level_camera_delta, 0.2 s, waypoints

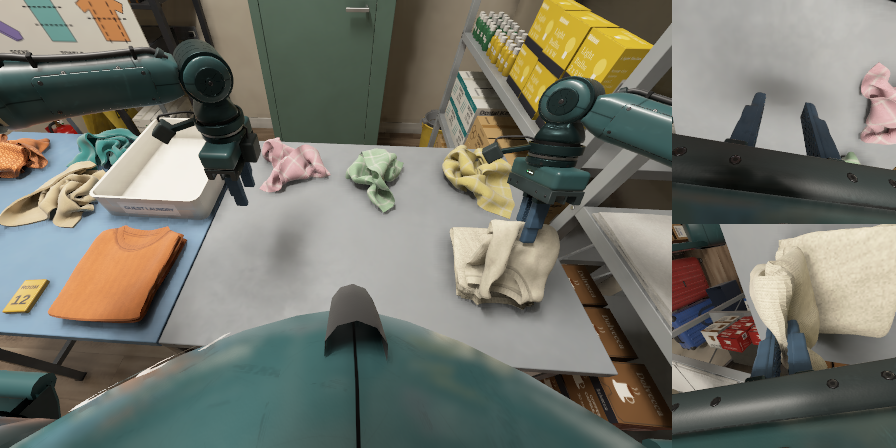R 328 379 284, -2 90 -44, 4 45 89, 9. L -171 359 372, 0 100 0, 6 0 100, 40. Base. Head 3 51. Camera 1350, 0 78 63, 100 0 0

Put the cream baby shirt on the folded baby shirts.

R500509516498500500496 L500500500 B500500500
